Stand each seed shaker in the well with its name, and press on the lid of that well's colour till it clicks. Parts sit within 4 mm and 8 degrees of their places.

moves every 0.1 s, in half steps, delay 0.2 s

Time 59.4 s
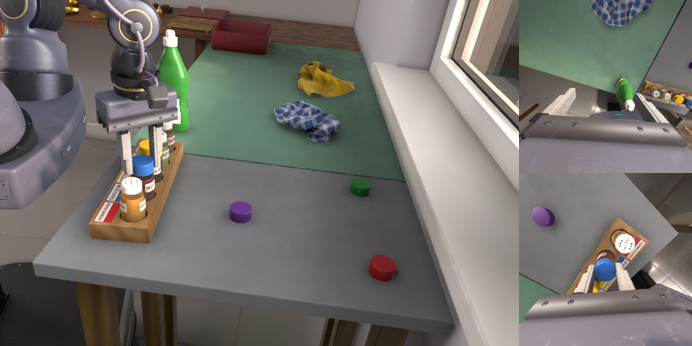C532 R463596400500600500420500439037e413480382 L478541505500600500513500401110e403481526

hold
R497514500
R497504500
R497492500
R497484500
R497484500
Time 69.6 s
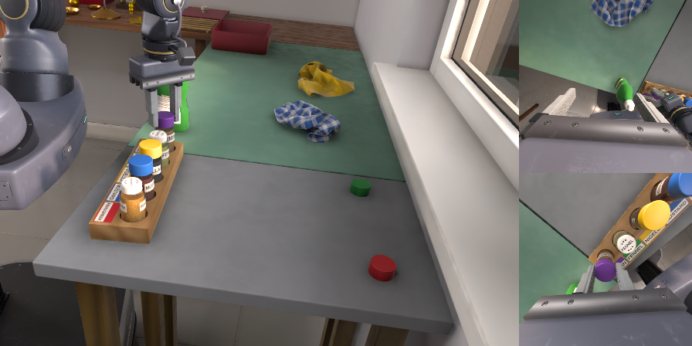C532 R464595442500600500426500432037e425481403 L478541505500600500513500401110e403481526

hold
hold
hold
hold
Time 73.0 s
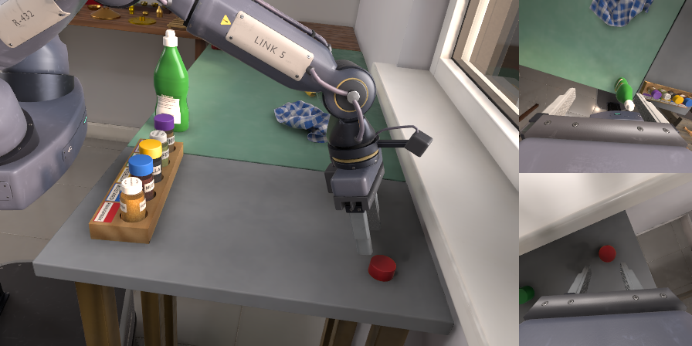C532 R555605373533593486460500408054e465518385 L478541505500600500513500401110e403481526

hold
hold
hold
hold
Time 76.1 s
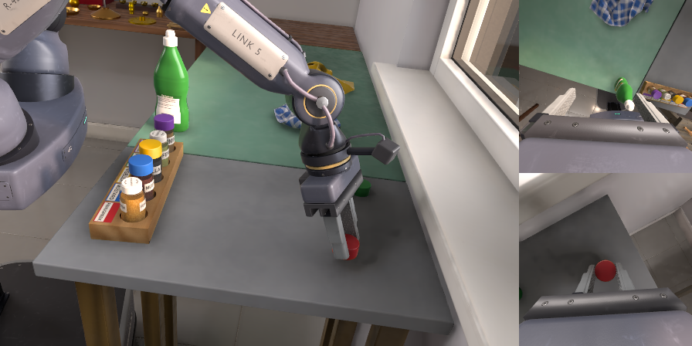C532 R542606373533592481449500414037e458507389 L478541505500600500513500401110e403481526

R391466517499526501500e435440527
R394466517501524501500
R392466518501524501500
R394466517499526501500
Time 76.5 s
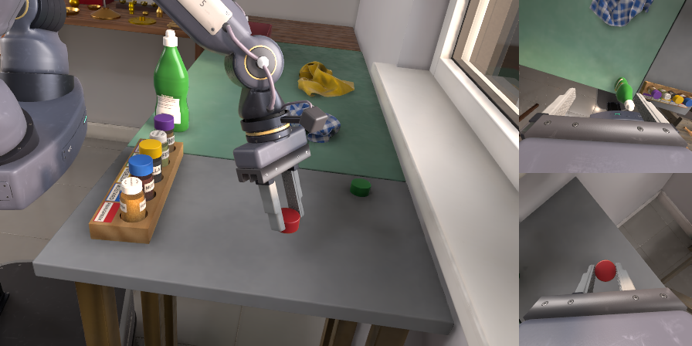C532 R519599376529592475434500425037e444492394 L478541505500600500513500401110e403481526

R394466517499526501500
R394466517499524501500
R392468515499524501500
R392472515499526501500
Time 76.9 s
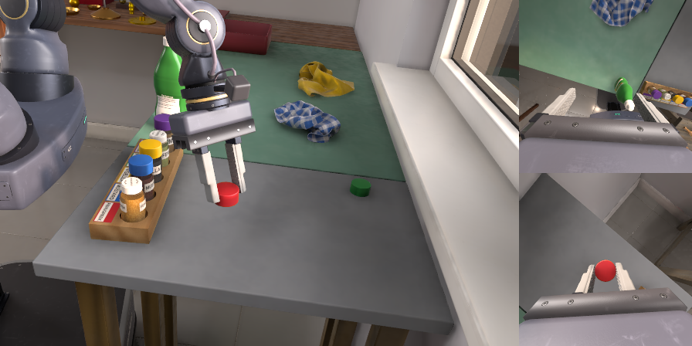C532 R496592380524593471421501439037e427482396 L478541505500600500513500401110e403481526

R394482517500526500500
R398492515500524500500
R429508510499516501500
R463518505499508501500
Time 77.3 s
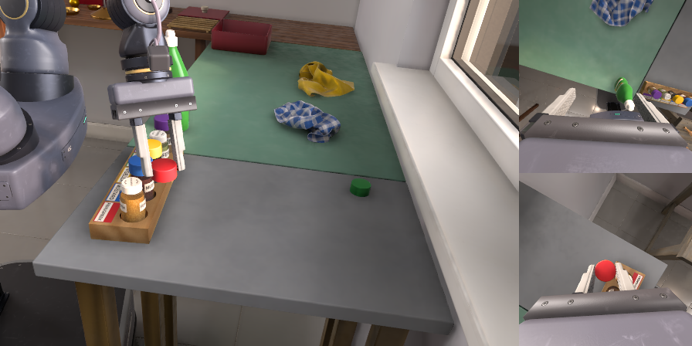C532 R473586384518593467411501454037e408477388 L478541505500600500513500401110e403481526

R486514503500504503500
hold
hold
hold
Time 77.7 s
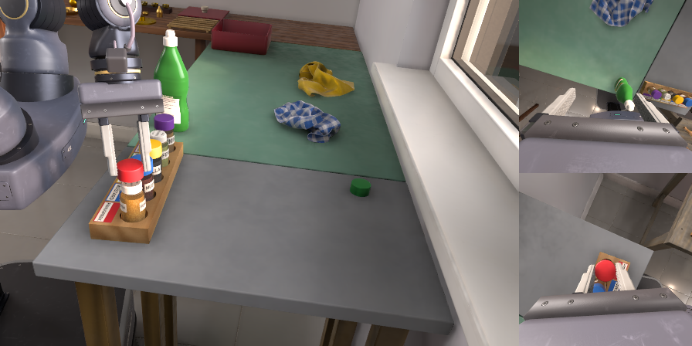C532 R463589386514593465408500461037e405477386 L478541505500600500513500401110e403481526

R500506500
R499514501
R497516500
R497516500
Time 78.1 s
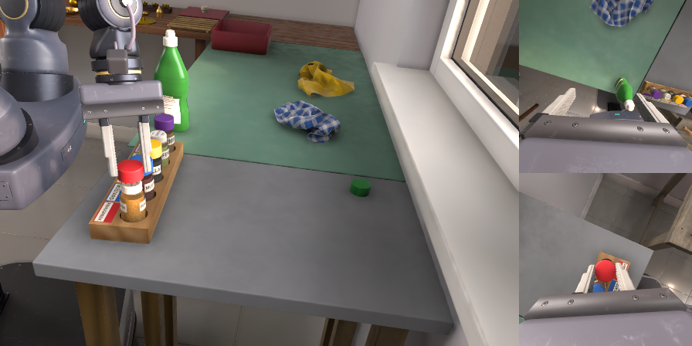C532 R463590385514593466408500461037e405477387 L478541505500600500513500401110e403481526

R497516500
R499516499
R499514499
R499514499
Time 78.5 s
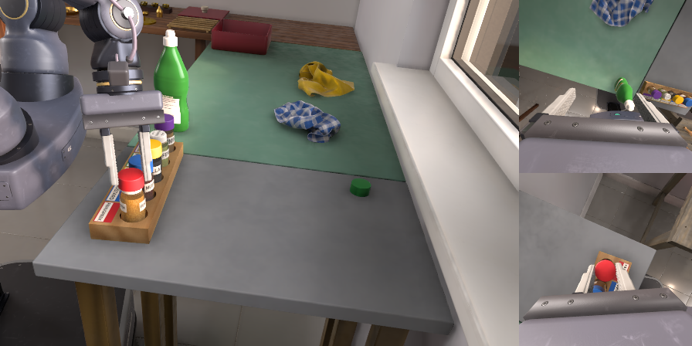C532 R463593386514593465408500462037e409477391 L478541505500600500513500401110e403481526

R500520497
R499522496
R499522496501500499500
hold
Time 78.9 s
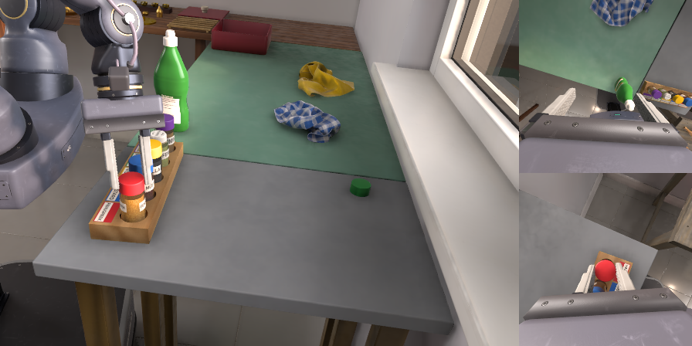C532 R463595386514592465408500461037e411477393 L478541505500600500513500401110e403481526

R499522496
hold
hold
R499514499
R497504500
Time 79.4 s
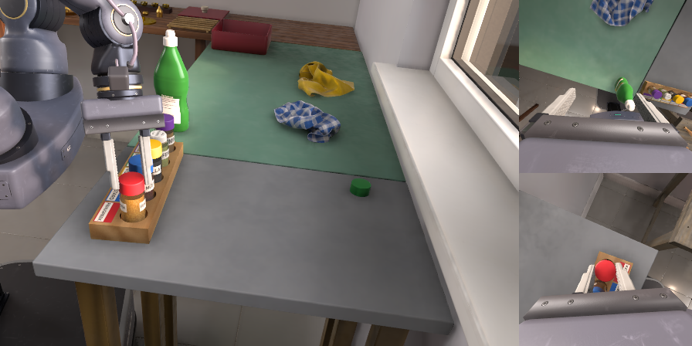C532 R463595385515592464408500461037e411477393 L478541506500600500513500401110e403481526

R497494500
R497484500
R496484501
R496492501
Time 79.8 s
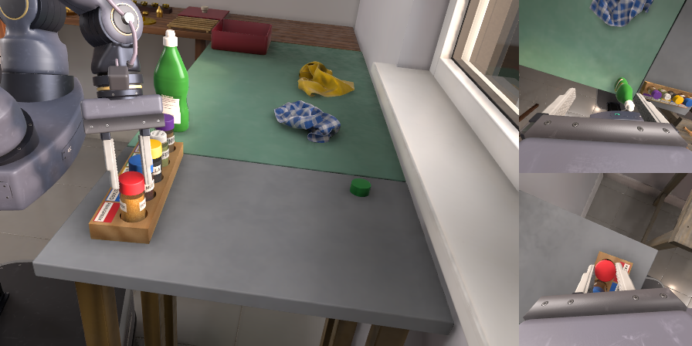C532 R463594385515593465408500461037e410477392 L479541505500600500513500401110e403481526

hold
hold
R499504501
R499510501
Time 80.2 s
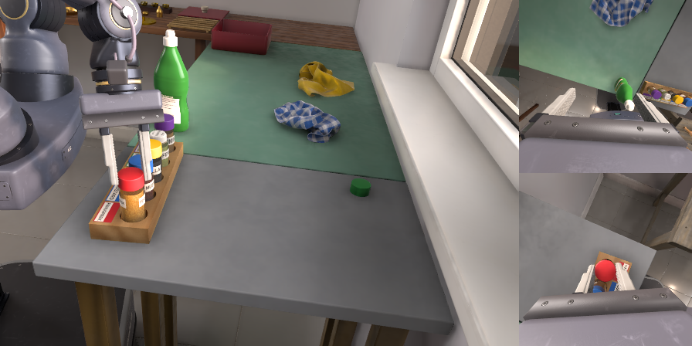C532 R463593385515592465408500461037e408477390 L478541505500600500513500401110e403481526

R499510501
R497506500500500500517
hold
hold
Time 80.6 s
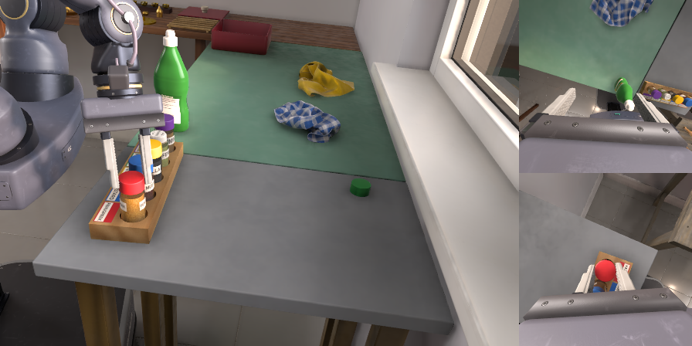C532 R463595385515592465408500461037e410477392 L478541505500600500513500401110e403481526

R499500501
hold
hold
hold
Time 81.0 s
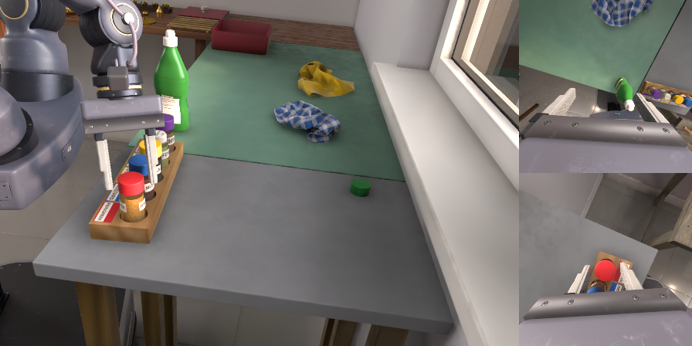C532 R463595386515592465408500461054e410477392 L478541505500600500513500401110e403481526

hold
hold
R499500499
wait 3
R497484500
R500464500
R508438503500498500500
R521424510501494501500
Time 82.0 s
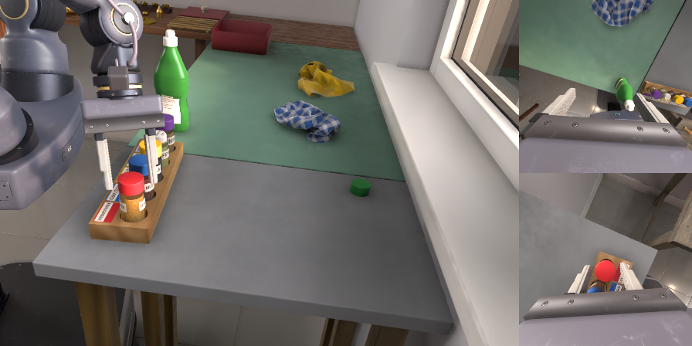C532 R463594385515592465408500462054e409477391 L478541505500600500513500401110e403481526

R548444520501488501500
R576476529500484500500
R593504538500480500500
R597520540501478501500
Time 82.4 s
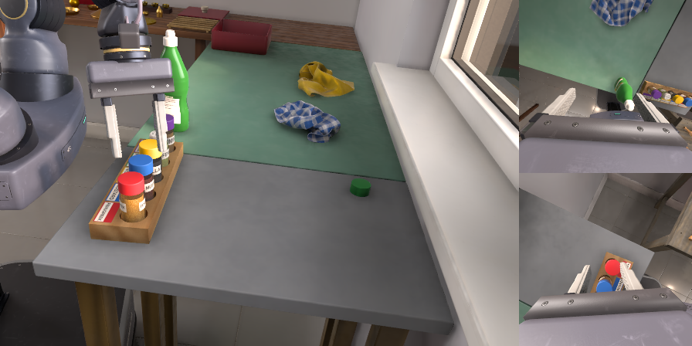C532 R468581388516593467410500457054e403478383 L478541505500600500513500401110e403481526

R596526538503478500500
R596526538503478500500
R597526540503476500500
R597526540503476500500
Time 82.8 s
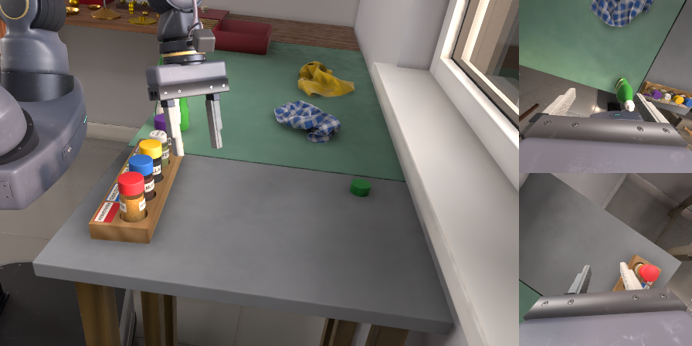C532 R489584396520593470417500444054e419479400 L478541505500600500513500401110e403481526

R598528541503478500500
R598528541501478499500
R597526540501476499500
R597526540501476501500
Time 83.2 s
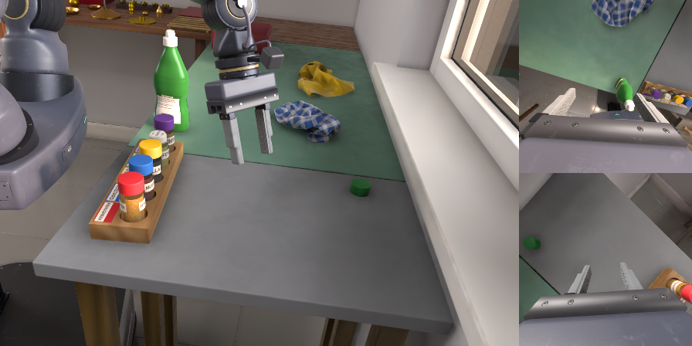C532 R511590405523594475428500431054e436486408 L478541505500600500513500401110e403481526

R596526538501478501500
R596528538501478499500
R596528538501478499500
R596526538501478501500
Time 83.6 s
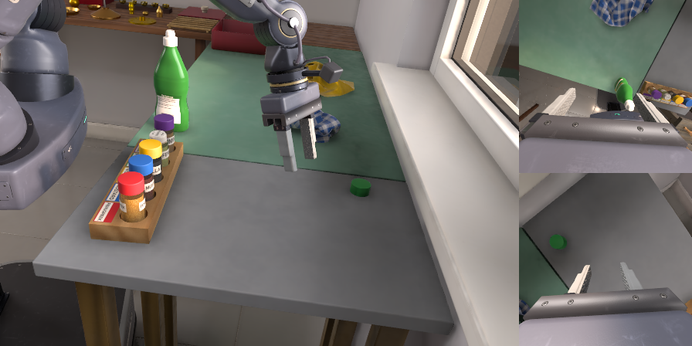C532 R532596413526595480441499419054e452499411 L478541505500600500513500401110e403481526

R594528540501478501500
R586530534501480499500
R562526524501486499500
R537520515501492499500
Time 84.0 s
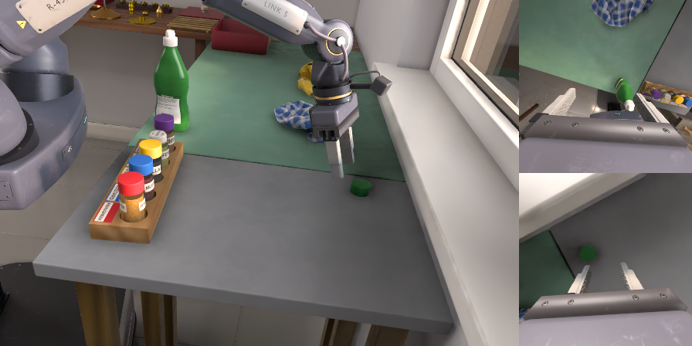C532 R553602422527595485455499411054e466517414 L478541505500600500513500401110e403481526

R515510507
hold
hold
hold
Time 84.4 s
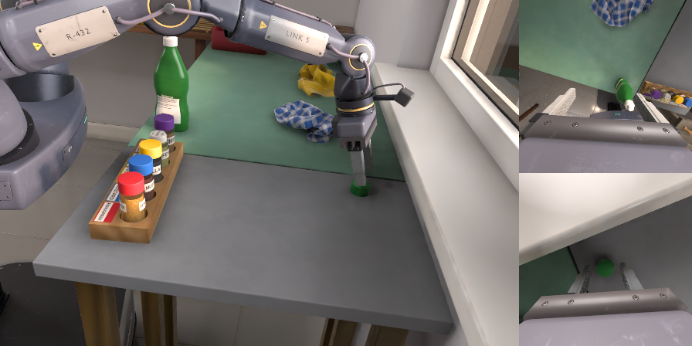C532 R563607426529595488461500408054e472531416 L478541505500600500513500401110e402481526

R499512499500498500500
R499526499
R499532499
R497528500
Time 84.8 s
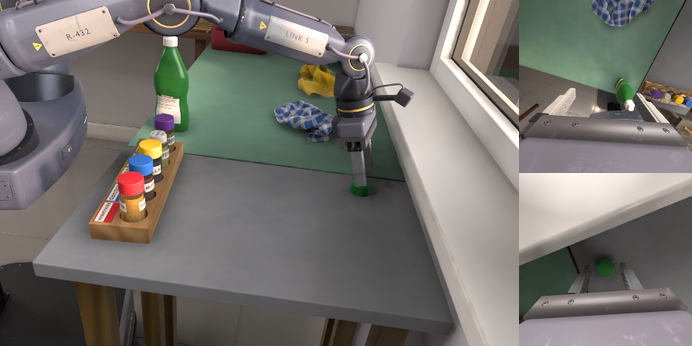C532 R563608426529595488462500408054e472531416 L478541505500600500513500401110e402481526

R497516500
hold
hold
R497498500500500500473
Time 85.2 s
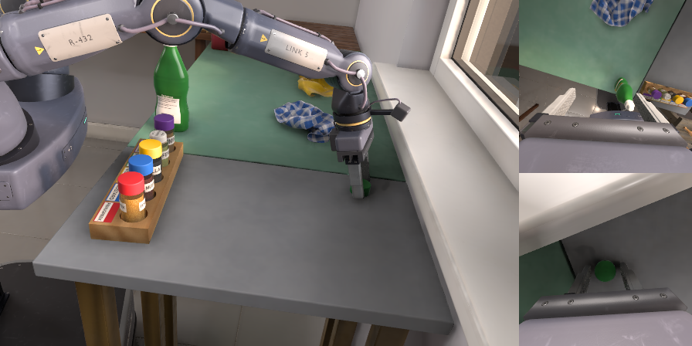C532 R563614426529595488462500407054e473534416 L478541505500600500513500401110e402481526

hold
hold
hold
hold
hold
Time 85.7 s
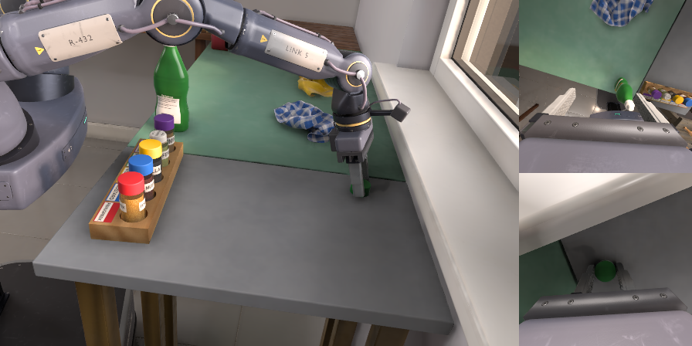C532 R563614426529595488462500407037e473534416 L478541505500600500513500401110e402481526

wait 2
R484488498500502500500
R466478500500506500500
R436466500500510500500
R411462500500514500500
